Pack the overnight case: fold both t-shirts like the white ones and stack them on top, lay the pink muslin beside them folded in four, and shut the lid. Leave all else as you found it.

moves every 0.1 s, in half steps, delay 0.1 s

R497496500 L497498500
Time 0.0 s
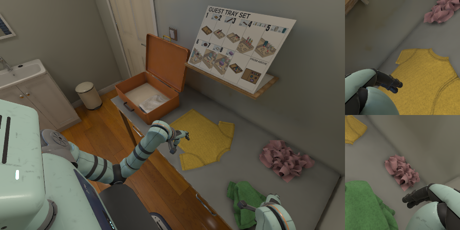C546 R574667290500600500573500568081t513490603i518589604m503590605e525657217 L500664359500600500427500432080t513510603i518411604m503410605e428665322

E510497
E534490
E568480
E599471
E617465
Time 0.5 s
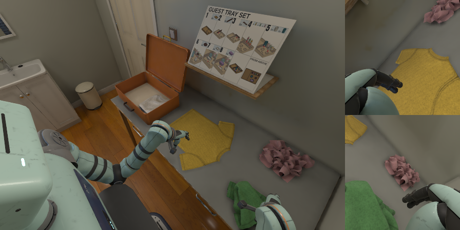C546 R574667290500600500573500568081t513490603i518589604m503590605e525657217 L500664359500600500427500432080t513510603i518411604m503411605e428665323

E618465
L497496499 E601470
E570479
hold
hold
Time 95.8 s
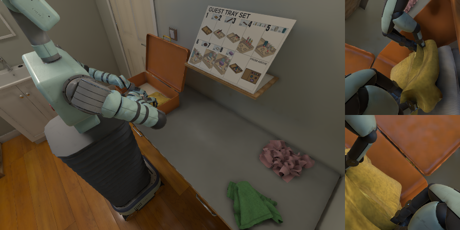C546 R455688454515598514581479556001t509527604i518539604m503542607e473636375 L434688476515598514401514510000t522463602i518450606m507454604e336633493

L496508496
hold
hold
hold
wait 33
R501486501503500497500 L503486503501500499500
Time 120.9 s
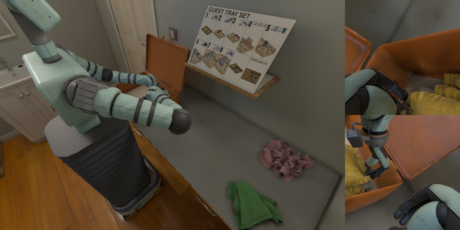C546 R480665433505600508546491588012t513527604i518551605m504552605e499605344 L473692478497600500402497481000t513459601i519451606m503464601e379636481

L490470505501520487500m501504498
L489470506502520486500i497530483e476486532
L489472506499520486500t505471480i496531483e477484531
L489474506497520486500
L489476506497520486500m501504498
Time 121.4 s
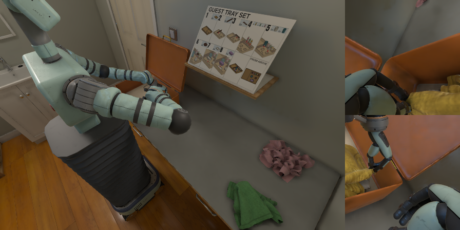C546 R480665433505600508546491588012t513527604i518551605m504552605e499605344 L471685479509600500400509499000t513458601i519450607m504465600e372633488

L489478506498520485500
L486478506498520485500i496532483
L486478506497520486500
L486480506497520486500
L486480506497520486500t506472480i496532482
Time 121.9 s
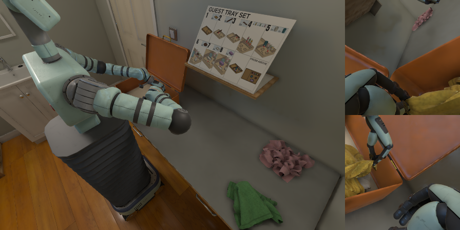C546 R480665433505600508546491588012t513527604i518551605m504552605e499605344 L468679481523597494405524520000t512456601i519451607m504467599e365628496

L485482505497520486500m500502499
L483484506497520486500
L485486508495518487500
L489488506497514489500m500502499
L492492503498508493500
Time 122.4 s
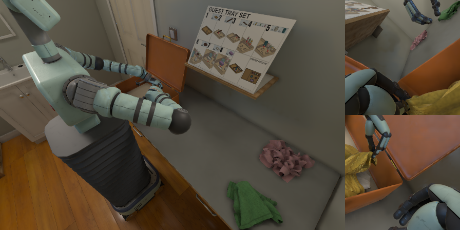C546 R480665433505600508546491588012t513527604i518551605m504552605e499605344 L465676483533594487412535533000t512455601i519451607m504467599e361624500

L496496499500504497500
hold
hold
hold
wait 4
R493498513500504500500t500499500i500502500m500501500e502502521
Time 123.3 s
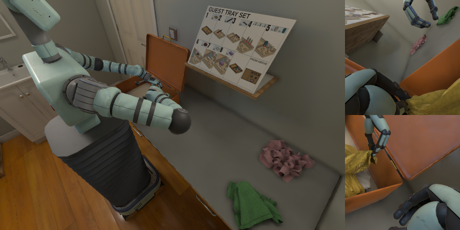C546 R480665433505600508546491588012t513527604i518551605m504552605e499605344 L465676483534593486414537535000t512455601i519451607m504467599e360625499

R490498529499508499500t500496500i500504500m500504500
R485498543497514497500 L499496499
R482496552497518494500
R479498552497520494500t500497500i500503500m500503500
R478500550497520494500t500497500i500503500m500503500
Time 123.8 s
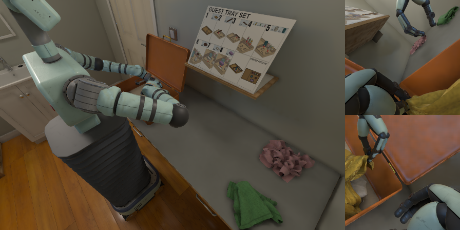C546 R477666443508600505556492582020t513523604i518555605m504556605e498610356 L465675483534593486414537536000t512455601i519451607m504467599e360625499

R478500548497518494500t500495500i500505500m500505500
R478502545495518493500t500497500i500503500m500503500
R478510542493518490500t500496500i500504500m500504500e463524575
R477520539488518486500e456522574
R481520529490514488500t500497500i500503500m500503500
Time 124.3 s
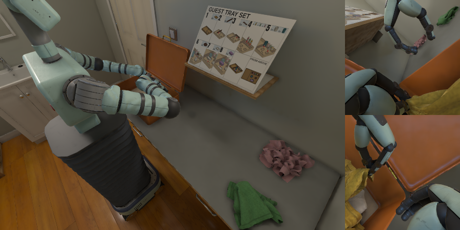C546 R471668456515599497569492572030t512518604i518561605m504561605e490618375 L465675483534593486414537536000t512455601i519451607m504467599e360625499

R487514520493508490500
R493508507497504494500
hold
hold
hold
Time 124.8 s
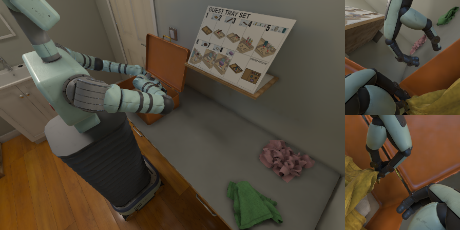C546 R469671460520597491573491568035t512516604i518563605m504563605e483621384 L465675483535593486414537535000t512455601i519451607m504467599e360625499

hold
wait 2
R500498497
hold
hold
R500496497
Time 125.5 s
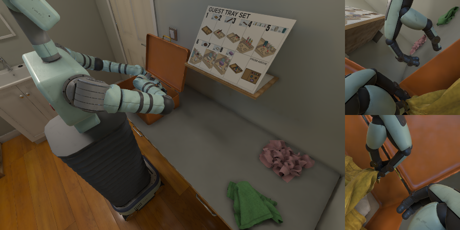C546 R470671459520597491573491568035t512516604i518563605m504563605e483621384 L465675483534593486414537535000t512455601i519451607m504467599e360625499

hold
R499504499499500501500
R501518499497500500500
R501528499496500499500
R501532499494502500500
R500532500
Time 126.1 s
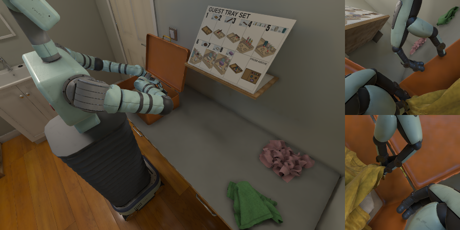C546 R470676459520597488573493568035t512516604i518563605m504563605e482622385 L465675483534593486414537535000t512455601i519451607m504467599e360625499

R500530500497500500500
R501522499497500500500
hold
R500500497
Re503494506
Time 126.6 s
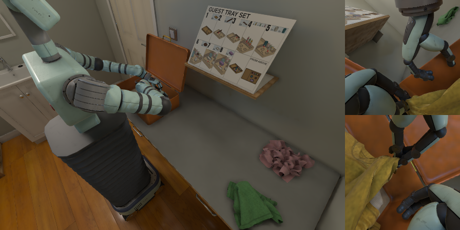C546 R470682460520597485574495567035t512516604i518563605m504563605e480624386 L465675483534593486414537535000t512455601i519451607m504467599e360625499

hold
hold
R503502500499500499500 L499496499
R507508504497500497500 L494494500
R510514507494500497500 L493492502
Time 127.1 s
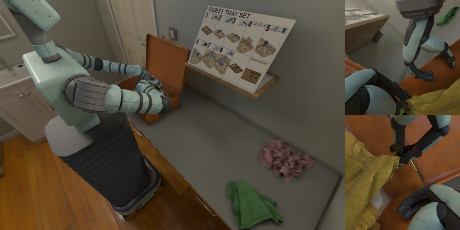C546 R471683460521597485574495567035t512516604i518563605m504563605e480624386 L465675483534593486414537536000t512455601i519451607m504467599e360625499

R512520508494500497500 L493492502
R513522507496500496500 L493492502
R510522504496500496500 L494492503
R507522501494500497500 L496492502
R507524498494500497500 L494494500
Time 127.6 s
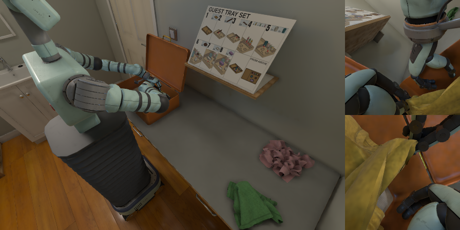C546 R474690462523595479574497567035t512516604i518563605m504563605e477624390 L463674485534593486414537536000t512455601i519451607m504467599e358624500

R504524498 L496494502
R503524497497500500500 L497494500
R503526497 L497494500
R501526496499500501500 L497494500
R501520496499500501500
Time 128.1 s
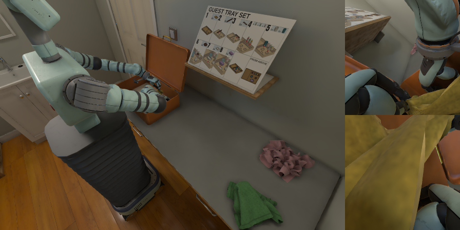C546 R476698462524594476574499567035t512516604i518563605m504563605e473626392 L462673485535593486414537535000t512455601i519451607m504467599e358624501

R500512497499500501500 L499496499
R500504497
Ri500500501
hold
hold
R499498499
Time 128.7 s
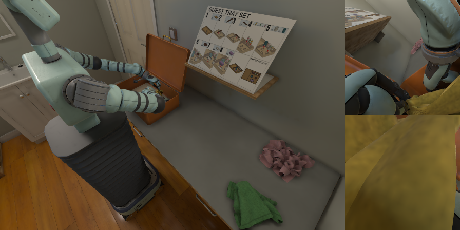C546 R476700462523594475574500567035t512516604i517564606m504563605e472627392 L462673486534593486414537535000t512455601i519451607m504467599e357624501

hold
Ri501499500 L498496496
hold
L500496497
Ri501499499
hold
Rt500502501i500496500m500497500e503494506
R497498497t501505500i499496500m500498500
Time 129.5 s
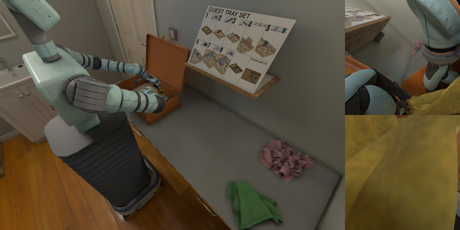C546 R476700462523594475574500567035t512516604i518563605m504563605e472627393 L462673485534593486414537535000t512455601i519451607m504467599e357624501

Rt502515497i499489498m500495499
R498498496t503527491i499481495m500490497
Rt503529488i500480493m500488496
R498496496t502524489i500483494m500489497
R498496496t501509497i500492498m500494499
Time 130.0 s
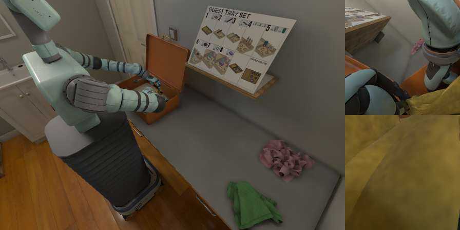C546 R476701461523594475574500567000t515540598i517547602m504551602e472627393 L462673485535593486414537535000t512455601i519451607m504467599e357624501

R498498496t500500501i499495499m500499501
R497498494t500500501m500500501
Rt500502500i499493498m500499501
R498496496i500492498
Rt500505499i500491497m500498500
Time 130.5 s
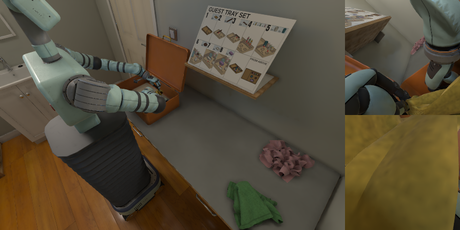C546 R475701461523594475574500567000t514540599i517548603m504548603e472627392 L462673485534593486414537535000t512455601i519451607m504467599e357624501

R498498496t501507498i500490497m500497500
Rt501508497i500489496m500497499
Rt501509496i499488495m500497499
Rt501510495i499487494m500497499
Rt501511495i499487494
Rt501512494i500486494m500497499
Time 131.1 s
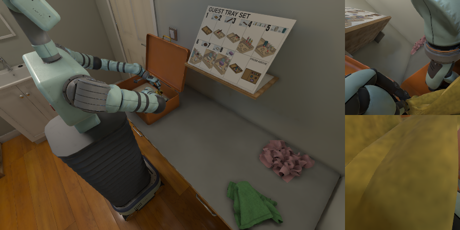C546 R475701460523594475574500567000t514541600i517547604m504544602e473627392 L462673485534593486414537535000t512455601i519451607m504467599e357624501

Rt501513494i499485494
Rm500497499
Rt500507497i498489496m500499500
hold
Rt501508497i499488495
Rt501509496i498488495m500498500
Rt501510496
Rt501511495i498486494
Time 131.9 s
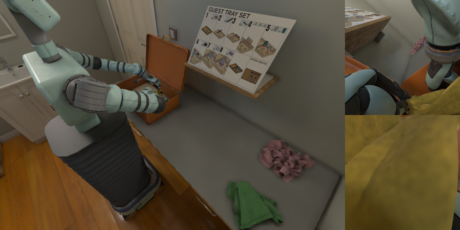C546 R475701460523594475574500567000t513542601i518546605m503542603e473627392 L462673485534593486414537535000t512455601i519451607m504467599e357624501

Rt502512494m501497498
Rt502513494i499484493
R500490497503498503500t502514493
R500480497506496505500i499483492m500497498
R501470499510496510500t503515492m500496499
R500464500515494514500t503516491i500482491m500496498
R500462500515492516500t504518490i500480491m500495498
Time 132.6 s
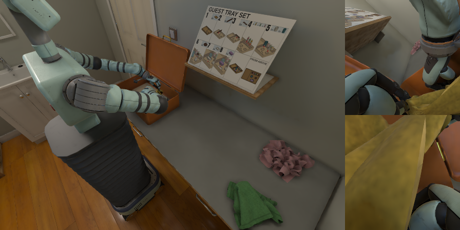C546 R475696461518596481572500570000t512542601i516546605m504541603e478625388 L462673485535593486414537535000t512455601i519451607m504467599e357624501

R499466501515492516500t504520488i500479489m500495497
R497470503516492518500t504522486i499477488m500494497
R496472504516490518500t505524484i498476487m501494497
R493474507515490516500t505526482i498475485m501494496e523480484
R492478509515490516500t505527481i497474485m501494496
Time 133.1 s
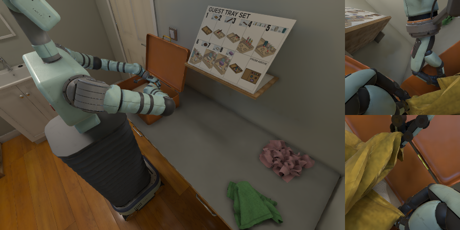C546 R474689462505600495566500575000t513542601i518545605m504539602e485621381 L462673485535593486414537535000t512455601i519451607m504467599e357624501

R492482509513492515500
R495488506509494511500
R497492503505496507500m501497499
hold
hold
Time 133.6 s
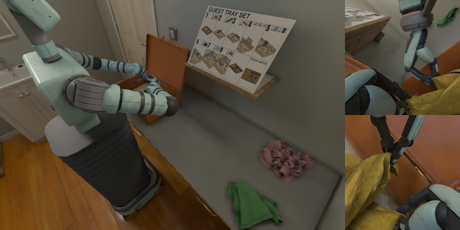C546 R472685465493600505561500579000t512544600i518545605m504535600e488619378 L462673485534593486414537535000t512455601i519451607m504467599e357624501

R499498499501500501500t506526482i497474485
R497498503504498504500
R496498507506496508500
R493498513510494512500t506527481i497473484
R489498517512492517500m500498499
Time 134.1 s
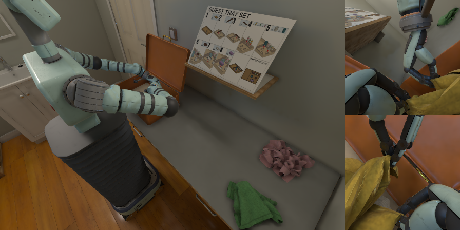C546 R471685467488599508559500581000t512544601i518545605m504534600e488619378 L462673485534593486414537535000t512455601i519451607m504467599e357624501

R488498519513490518500
R489500520513492518500m500498499
R489504520512494517500
R487506520510494515500
R485512522510494515500
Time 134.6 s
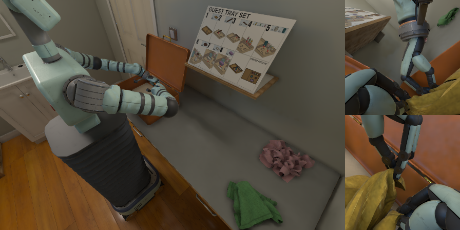C546 R468686472473595517553500585000t512545600i518544605m504533599e488619378 L462673485534593486414537535000t512455601i519451607m504467599e357624501

R485518522509494517500
R488516516508496512500
R492510512506498508500
hold
R499498499501500501500
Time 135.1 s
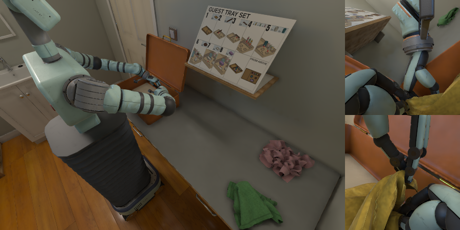C546 R465691478461589522549500587000t512545600i518544605m504533599e485621382 L462673485534593486414537535000t512455601i519451607m504467599e357624501

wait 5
Rt506525482i497475486
Rt504517490i497480490m500502502
Rt502501500i499492497m500509505
Rt501488504i499501500m500513506
Rt501486504i499503500m500514506
Rt501484504m499513506
Rt501482504i499501499
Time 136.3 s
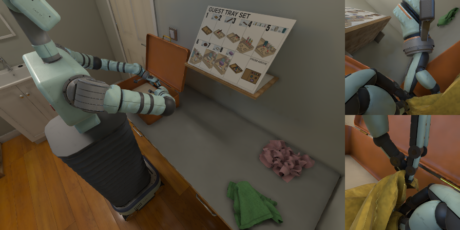C546 R465691478460589523549500587000t513541602i519548606m504536600e485621382 L462673485534593486414537535000t512455601i519451607m504467599e357624501

Rt499486503i499499499
Rt499494501i499502500m500505501
Rt499501500i500502500m500503500
Rt500501499i500503500m500504500
Rt500500499i500503500m500503500
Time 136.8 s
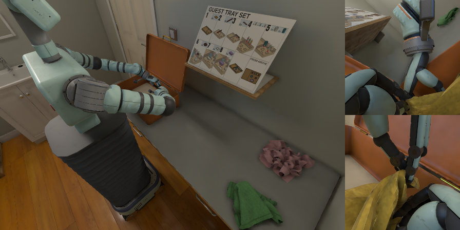C546 R465691478460589523549500587010t513526605i517549605m503549605e485621382 L462673485534593486414537535000t512455601i519451607m504467599e357624501

hold
Rt500499500
R499496499t500497500i500503500m500503500
Rm500503500
hold
hold
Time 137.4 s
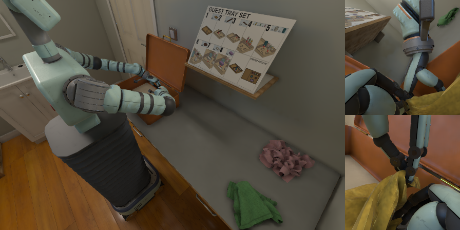C546 R465691478460589523549500587016t513525604i517554605m503554605e485621382 L462673485534593486414537535000t512455601i519451607m504467599e357624501

R500494497t500498500i500502500m500502500
R504486496
R508476494499500499500
R516462485495500490500i500501500e524468492
R522450474492500485500t500499500i500501500m500501500
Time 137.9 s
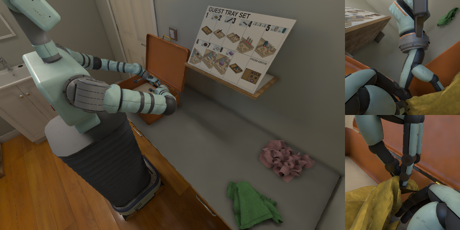C546 R466687477462590522549500587021t512523604i517556605m503556605e486620381 L462673485534593486414537535000t512455601i519451607m504467599e357624501

R526448466491500481500
R525452461491502481500t500498500i500502500m500502500
R525452458494502480500
R524452457495504482500t500497500i500502500m500502500
R522456452495504482500
